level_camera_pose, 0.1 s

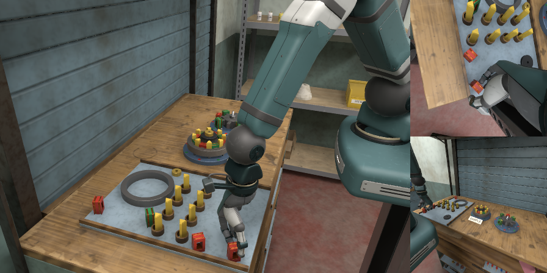R 82 528 506, 20 80 -57, -26 60 76, 16, tips 15 25 123, 17 69 108, 6 43 75. Base. Camera 571, 1 46 89, 100 -3 0
R520632376520580443474560576016t500500500i500500500m500500500 B500500500

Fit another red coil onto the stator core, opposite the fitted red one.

Rt500509500
